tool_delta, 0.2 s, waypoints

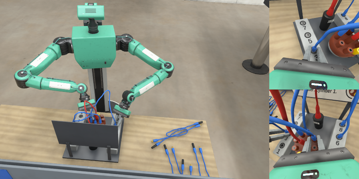R -246 1083 923, 31 70 -65, -90 0 -43, 22. L -79 1132 921, -38 70 -61, -84 1 54, 22. Base. Camera 1219, 3 66 75, 100 -4 0

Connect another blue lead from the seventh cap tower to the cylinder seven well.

R500500489 L499499488500499500500 B500500500
